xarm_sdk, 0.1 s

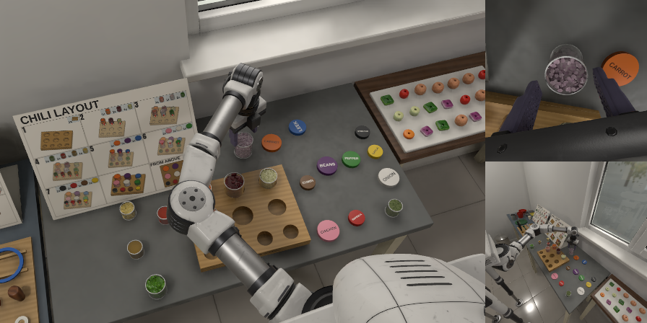R 838 -49 85, 0 0 -100, 38 -93 0, 62. Base. Camera 109 241 1165, 50 -20 -84, -33 -94 3
arm.set_servo_cartesian([838.1, -49.1, 85.5, -179.8, 0.1, 22.2])
arm.set_gripper_position(478)
base.move(0.0, 0.0, 0.0)

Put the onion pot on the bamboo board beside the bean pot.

arm.set_servo_cartesian([837.2, -49.2, 75.5, -179.8, 0.0, 22.2])
base.move(-0.1, 0.2, 0.0)
